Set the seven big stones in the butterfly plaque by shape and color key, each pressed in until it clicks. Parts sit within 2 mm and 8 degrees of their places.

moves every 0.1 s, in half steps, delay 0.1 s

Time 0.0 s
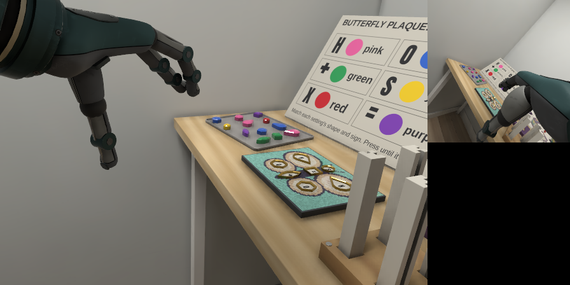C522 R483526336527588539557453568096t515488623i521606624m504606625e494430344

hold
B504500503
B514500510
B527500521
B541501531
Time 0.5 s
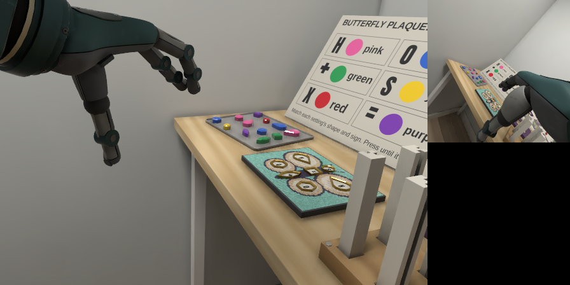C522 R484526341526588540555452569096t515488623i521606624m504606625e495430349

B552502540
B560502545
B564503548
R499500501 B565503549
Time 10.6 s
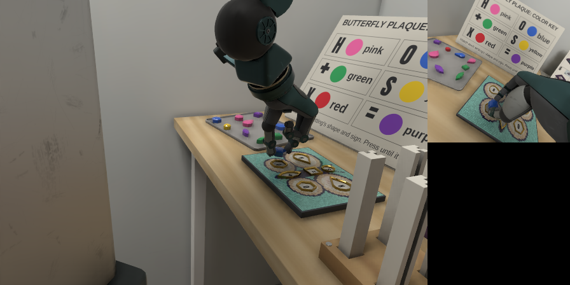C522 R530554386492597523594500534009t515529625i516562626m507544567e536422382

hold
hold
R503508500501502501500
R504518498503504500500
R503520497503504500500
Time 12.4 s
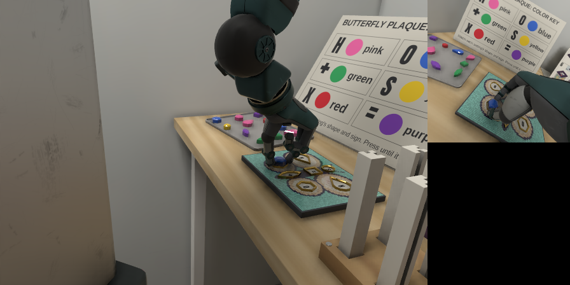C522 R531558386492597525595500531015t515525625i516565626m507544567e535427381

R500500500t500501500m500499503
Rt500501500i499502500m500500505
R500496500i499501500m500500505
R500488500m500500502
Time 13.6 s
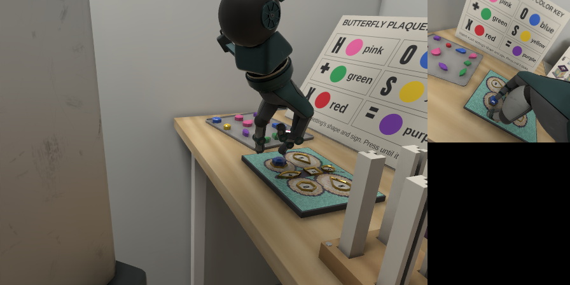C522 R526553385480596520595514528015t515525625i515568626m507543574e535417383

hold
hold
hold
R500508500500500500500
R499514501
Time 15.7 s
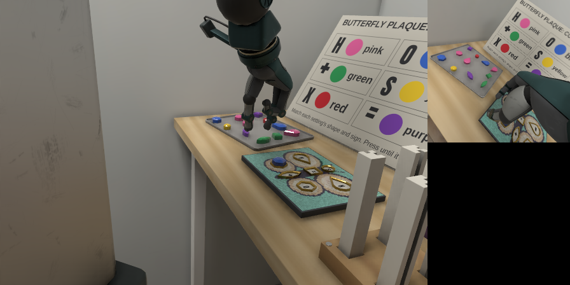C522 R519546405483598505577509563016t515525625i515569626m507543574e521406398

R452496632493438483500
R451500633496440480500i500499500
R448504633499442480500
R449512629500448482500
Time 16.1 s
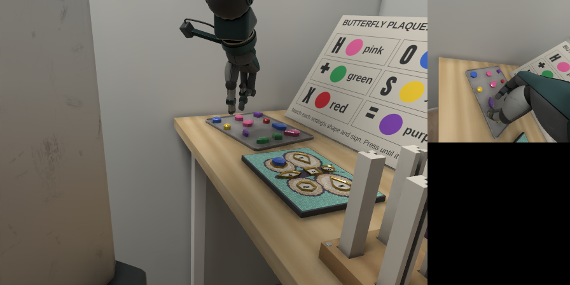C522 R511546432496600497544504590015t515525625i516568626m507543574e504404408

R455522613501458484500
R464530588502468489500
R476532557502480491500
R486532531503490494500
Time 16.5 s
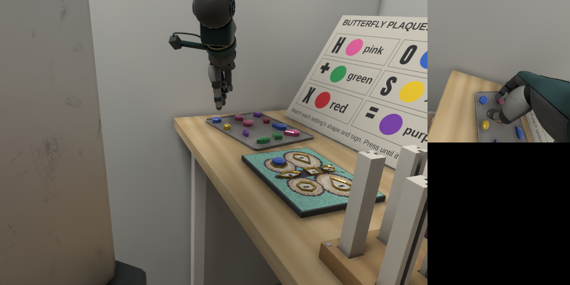C522 R504552450507600497521501598015t515525625i516568626m507543574e495411412

R494524513501496499500
R497516503
hold
R499504499
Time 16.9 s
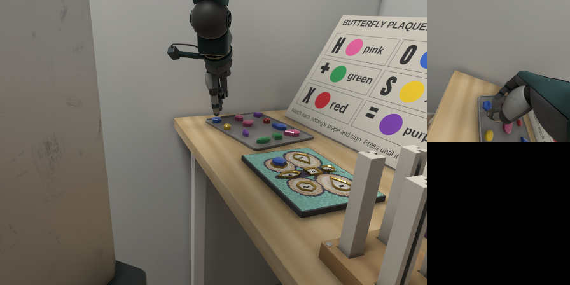C522 R503555452507600498520501598015t515525625i516568626m507543574e494415412

hold
hold
hold
R500510500501502501500
R501520501501504501500
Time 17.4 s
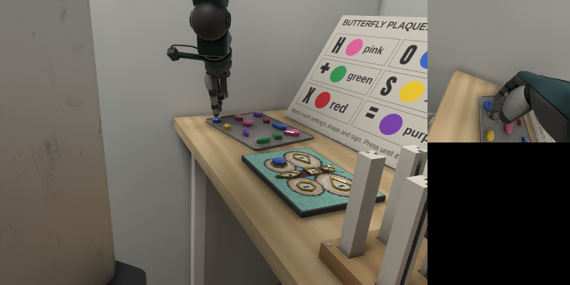C522 R503556452507600498520500598015t515525625i516568626m507543574e494416412

R501524501
R501520501
R500514500
R500508500500500500500
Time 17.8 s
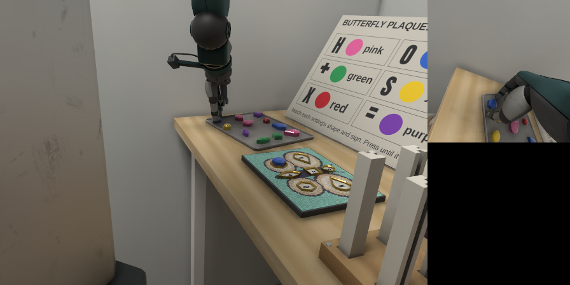C522 R503560452506600499521500598015t515525625i516568626m507543574e494420411

hold
R500502500
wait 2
Rt500505500i500494500
hold
Rt500505500
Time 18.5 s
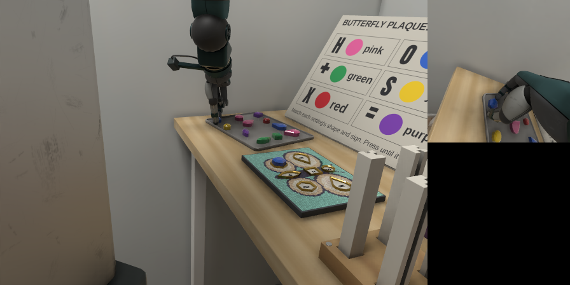C522 R503561452506600499521500598014t515526625i515567626m507543574e494421411

Rt500503499i500494498
Rt500507498i501490497m500500497
Rt500508498i501490497
Rm500500497
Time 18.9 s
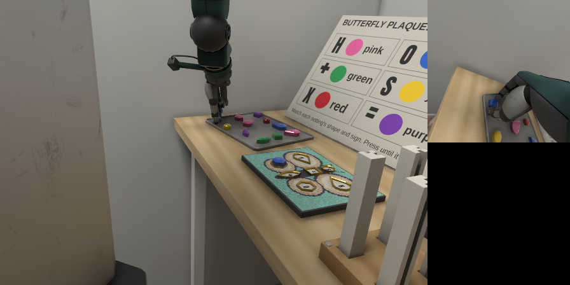C522 R503561452506600499521500598008t515530624i515563625m507543573e494421411

Rm500500497
Rt501508498m500500497
R500494500m500500497
R500482500
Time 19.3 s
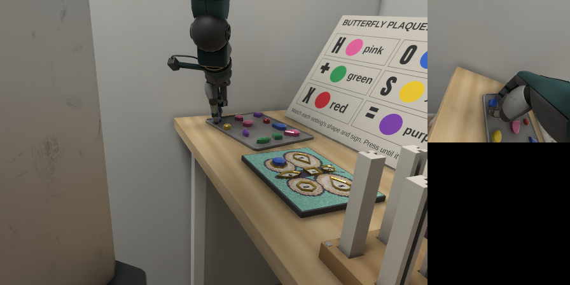C522 R503560452506600499521500598007t515530624i515563625m507544569e494421411

R502470491500502500500i501492498m500500497
R510462474500506500500
R521464449501510501500m500500497
R533474425501514501500
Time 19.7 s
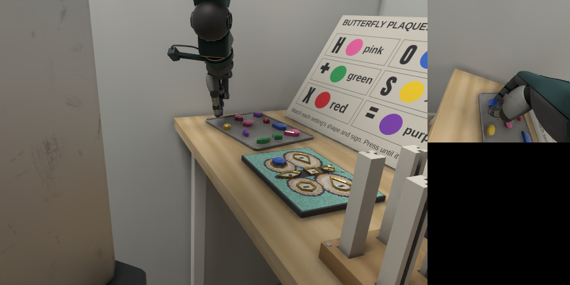C522 R505554447506600499525500597007t515531624i515563625m507544565e496413411

R540484404499520501500m500501498
R545490390499524501500
R548494387500526503500
R549498383500528503500
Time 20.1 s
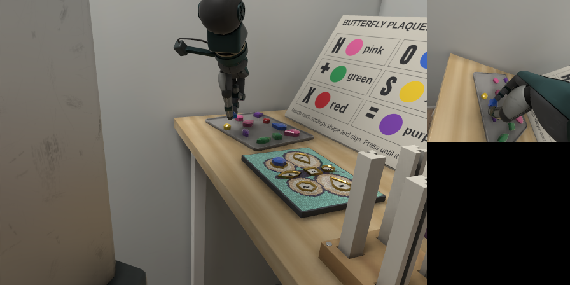C522 R513551426504600499540500592008t515531624i515563625m507545564e507410406

R550500381501532501500
R550502381500534500500
R553502381500536500500
R552502382499538501500
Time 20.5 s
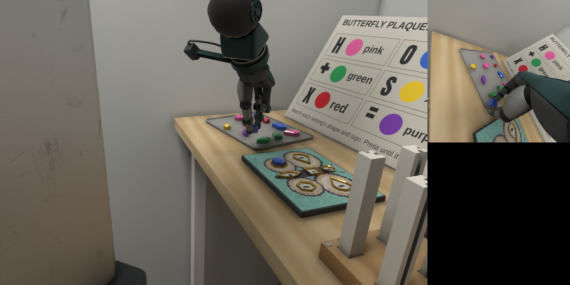C522 R522551406503600499557500582008t515531624i515563625m507545564e518412400

R550502381499540501500
R550502381500542500500
R548504387500542500500
R541506400500538500500
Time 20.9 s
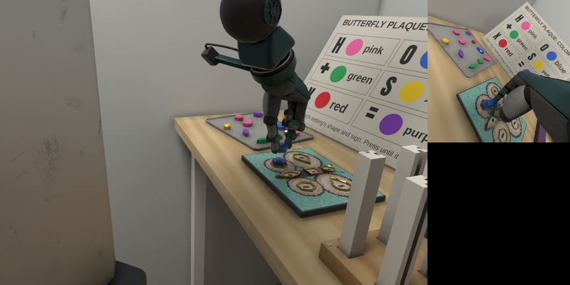C522 R532551380501600499581500559008t515531624i515563625m507545564e538417379

R533506422500530500500
R522508445500522500500
R515508465500512500500
R509508484499506499500
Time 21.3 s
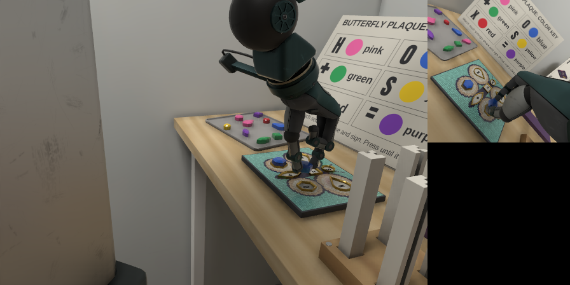C522 R537553368500600499589500545008t515531624i515563625m507545564e545419368

R505506494
R501504499
hold
R500502500
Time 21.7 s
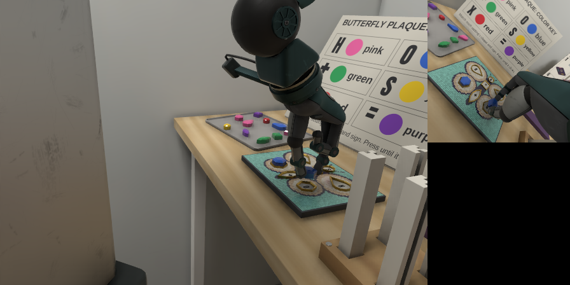C522 R538554367500600499590500544008t515531624i515563625m507545564e545420367

hold
hold
hold
R500508497504506501500
R501518496507512504500
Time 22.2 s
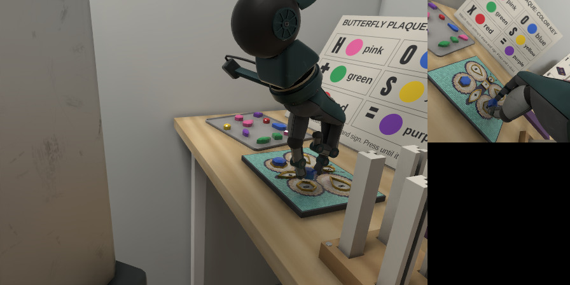C522 R538554367500600499590500544008t515531624i515563625m507545564e545421366

R501520496506510503500
R501516499
R500512500
R500508500
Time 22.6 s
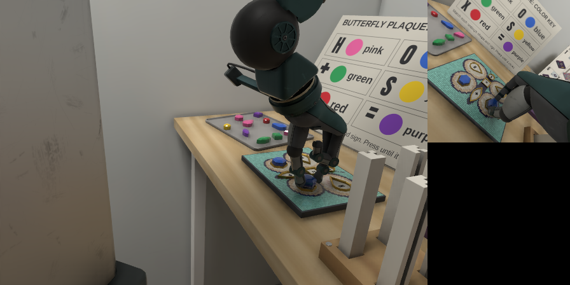C522 R538558367499600502592500539008t515531624i515563625m507545564e545424365

hold
hold
R500502500
hold
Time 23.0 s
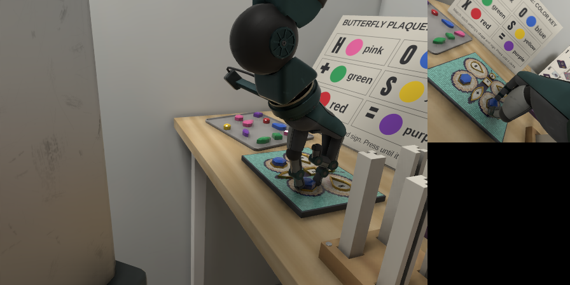C522 R538558367499600502592500539008t516530624i515562625m507545564e545425365

hold
Rt500506499i501495499m500500499
Rt500502500i500498500m500500499
Rt500499500i500501500m500500501
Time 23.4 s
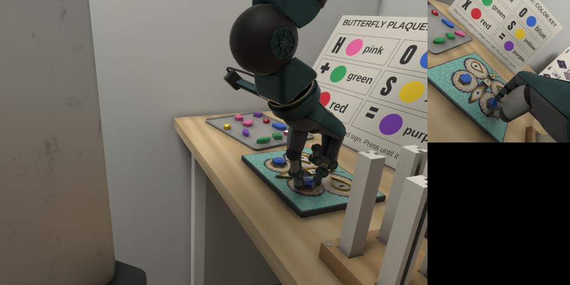C522 R538558367499600502592500539008t516530624i515563625m507545563e545425366

Rt500497500i500503500m500500501
Rt500497500i500503500
hold
Ri500502500m500500501
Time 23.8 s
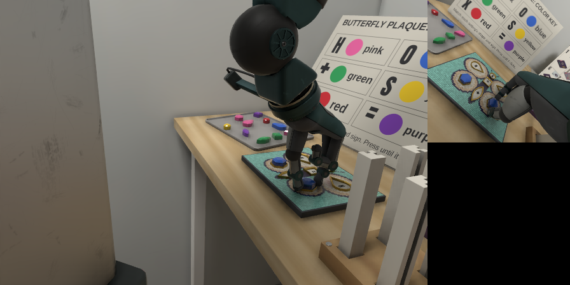C522 R538559367499600502592500539013t516527625i515566626m507545564e545425365

Rm500499505
Rm499499507
Rt500499500m499499507
R500498500m499500505
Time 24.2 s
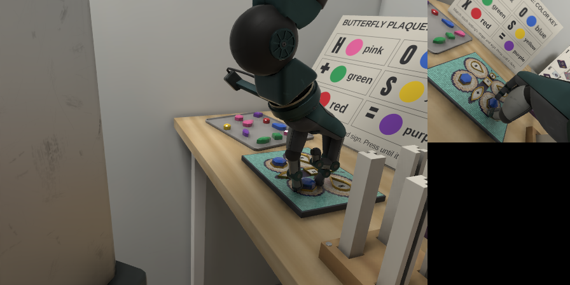C522 R538559367499600502592500539014t516527625i515568626m506543571e545425365

R500492500m500500502
R499482499499500501500m500500502
R491472498498500509500
R484470497495500514500
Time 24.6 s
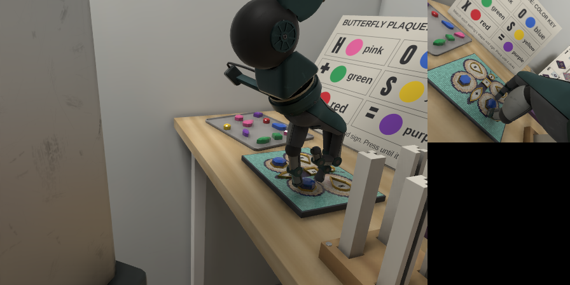C522 R537555366497600501592502539014t516526625i515568626m506543574e546421366

R481480497492500517500
R484492497494500516500
R490498496496500510500
R496500499497500506500
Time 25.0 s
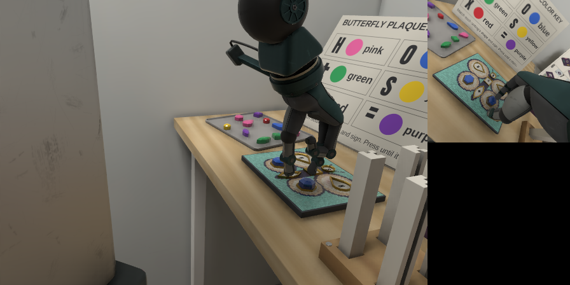C522 R534553365487599497591513539014t516526625i515568626m506543574e546415367

hold
R500500500
hold
hold
R500508500
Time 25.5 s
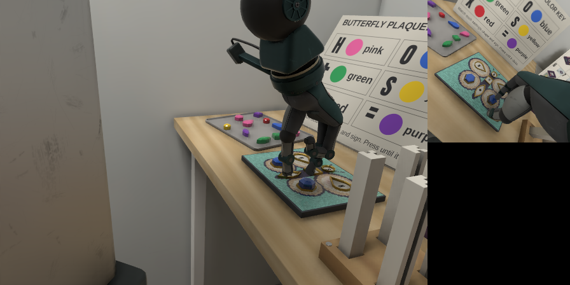C522 R533553365486599497591514539014t516526625i515568626m506543574e546415367

R499516501
R499518501
R500516500
R499520499
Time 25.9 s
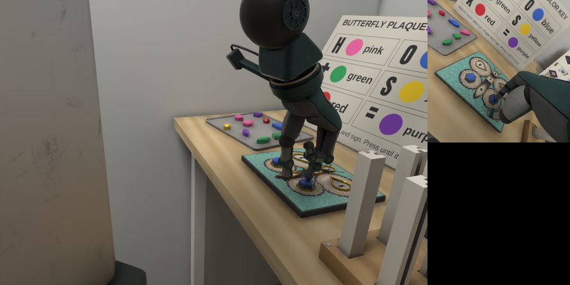C522 R533555366487599497591513539013t516526625i516565625m506543574e546417367

R499522499
R496524496i499504501
R494524495i499506502
Ri498508503
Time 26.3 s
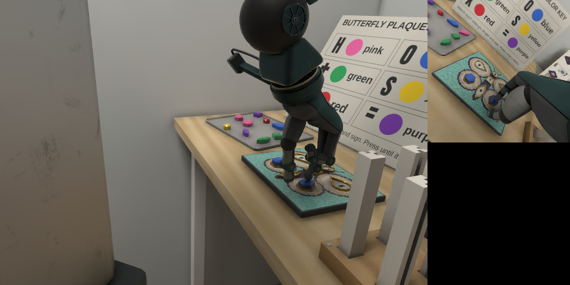C522 R534556366488599498591512539011t516526625i516561623m506543574e545418367

R491520495i498510503
R491506495i498511503
R493490499496498504500i498512503
R495472520497492503500i498511503
R498456550500484500500i499507501
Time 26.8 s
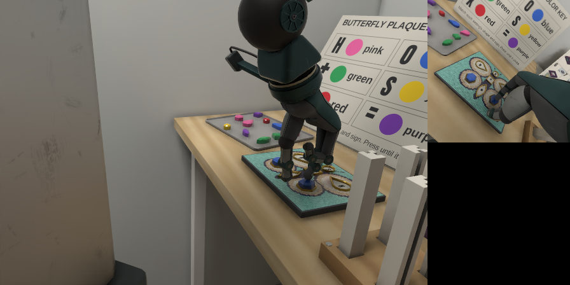C522 R533554366487599497591513540016t516526625i514571626m506543574e545415369

R498456589504474498500i501497499
R495468619504468498500i501494499
R495482635504468498500i501495499
R494490639505468497500
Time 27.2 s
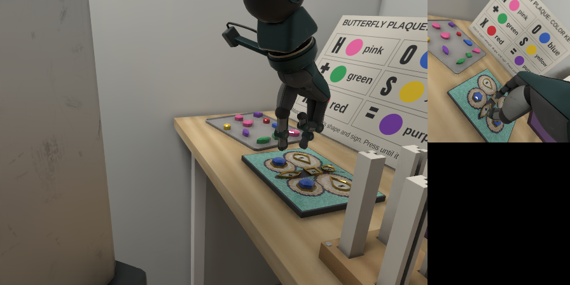C522 R533546385489599496582511556015t515526625i515570626m506543574e535405384

R494496639505472497500
R494498639507476498500
R492500641507478498500
R492500641507480498500
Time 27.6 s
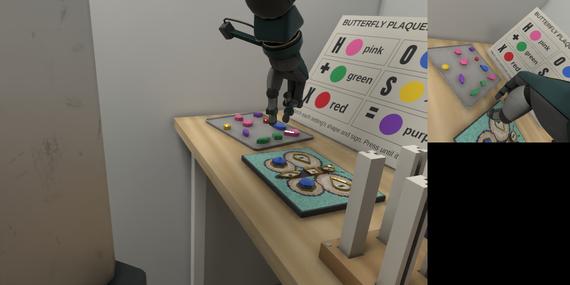C522 R532546413491600498570508571015t515526625i516568626m506543574e522403397

R492500638507482498500
R493500636507484498500
R492506635507486498500
R493512634507488498500
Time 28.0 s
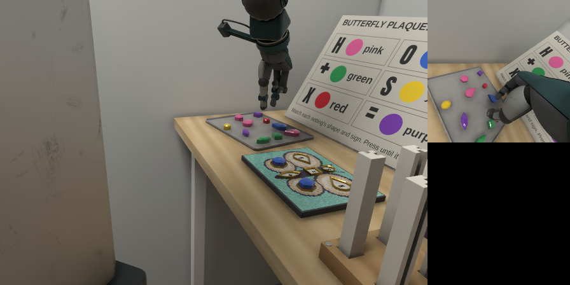C522 R531546441492600501560504580015t515526625i516568626m506543574e512407404

R495522616506490500500
R497528591506492500500
R497532557
R499532531
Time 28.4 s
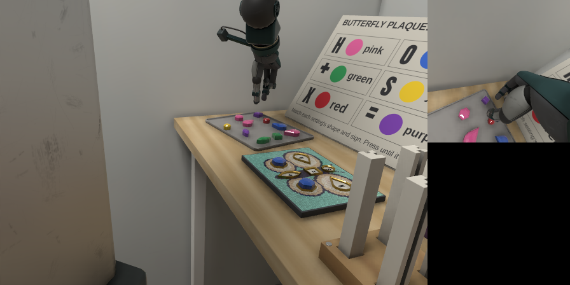C522 R531551464492600504555501584015t515526625i516568626m506543574e507418406

R499524513
R500514503
R501508499
R501504499
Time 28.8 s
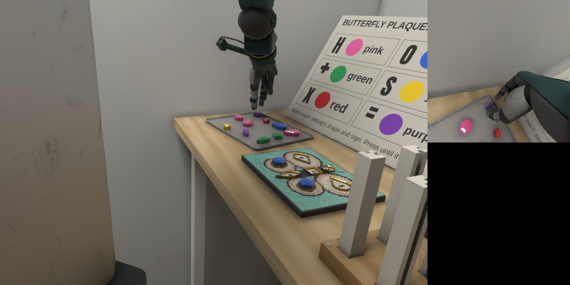C522 R530555466492600504555501584015t515526625i516568626m506543574e506422406

hold
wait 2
R500510500501502501500
R503520500
R503526500501502501500
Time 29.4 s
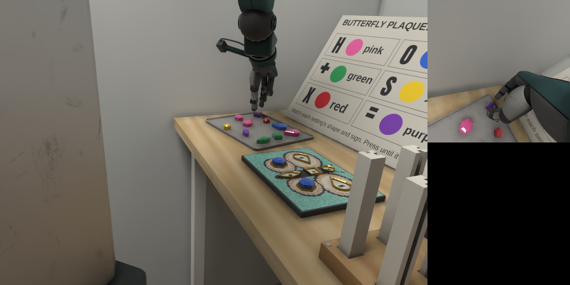C522 R530557466492600505555500583015t515526625i516568626m506543574e506425406

R500522500
R500514500
R500508500
hold
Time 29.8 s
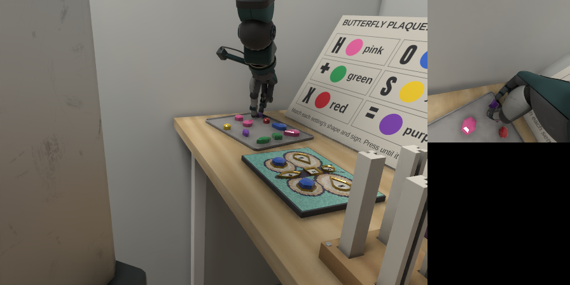C522 R531560467492599506556500583014t515526625i516567625m506543574e506428405

hold
Ri499501500
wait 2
Rt500506500i500497501
hold
Rt499506500i500496500
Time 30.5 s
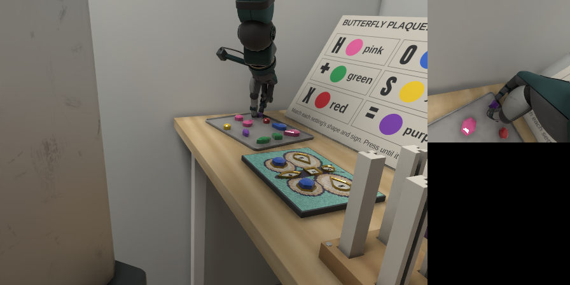C522 R531560467492599506556499583012t516527625i515566625m506543574e506428405

Rt500502499
Rt500506498i501492498m500500498
Rt500507498i501490498m500500497
Ri501492498m500500497
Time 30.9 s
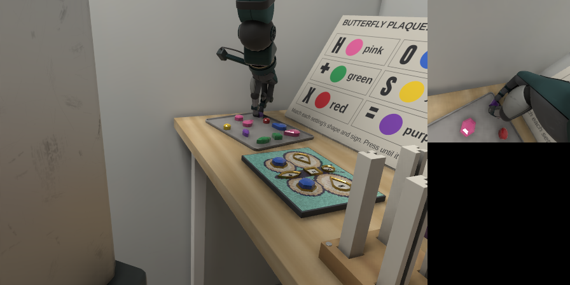C522 R531560467492599506556499583004t515533624i515562625m506543573e506428405

Rm500500497
Rm500500497
Rt501506498m500500497
Rm500500497
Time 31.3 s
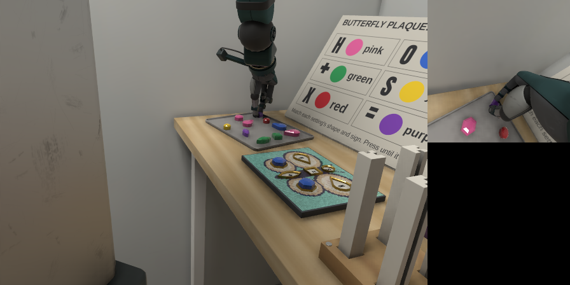C522 R531560467492599506556500583004t515534624i515562625m506543568e506428405

hold
Rm500500497
R499496499
R499484499
R502470489500502500500m500501498
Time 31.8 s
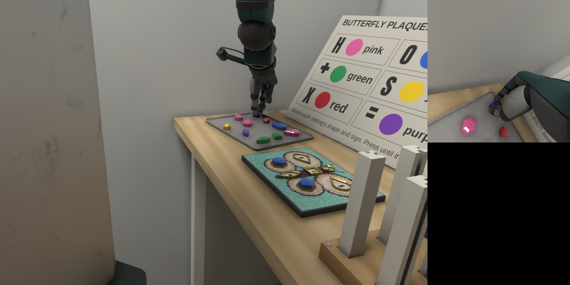C522 R531559466492599506556500583004t515534624i515561625m506543565e506427405

R507460468500504500500
R509464439500506500500
R512474412499510499500
R517484389497512500500
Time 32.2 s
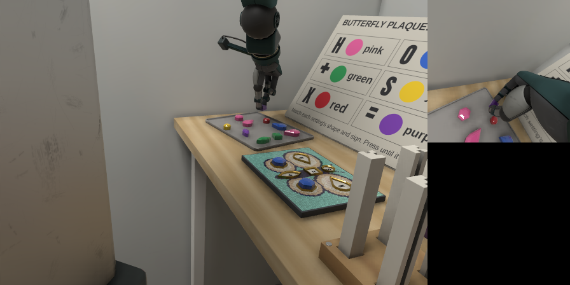C522 R532553458492600506559499581004t515534624i515561625m506544563e508419405

R519490374497516500500
R520496367499518499500
R521500366499520499500
R522502364499522499500
